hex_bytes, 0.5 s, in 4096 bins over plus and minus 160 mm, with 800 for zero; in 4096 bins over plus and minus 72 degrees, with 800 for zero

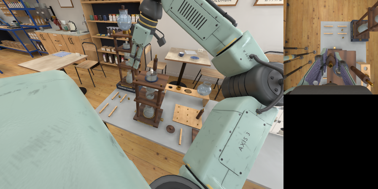R -30 179 423, -32 94 14, 38 -1 93, 20. Base. Head 48 42. Camera 615, 0 67 75, 100 0 0

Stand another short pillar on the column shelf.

7F47FE89E800800800E11800800800800800
